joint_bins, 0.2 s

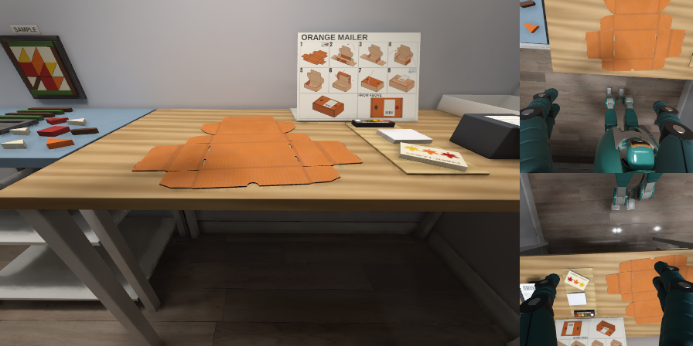R joints 104 74 -45 116 115 -112 -17, 387 -210 1115, 1 0 -100, 0 100 0, 126, tips 0 -75 146, 12 74 147, -12 74 147. L joints 124 60 -61 88 -67 115 -27, 463 157 1188, 0 0 -100, 0 -100 0, 126, tips 0 75 145, 12 -74 147, -12 -74 147. Torso joints 438. Base. Head 0 32. Camera 194 1 997, 85 0 -53, 0 -100 0

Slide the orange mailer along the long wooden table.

128 127 128 127 128 128 128 255 128 128 128 128 128 128 128 128 128 128 128 128 127 128 128 127 255 128 128 128 128 128 128 128 128 128 128 129 141 125 128 128
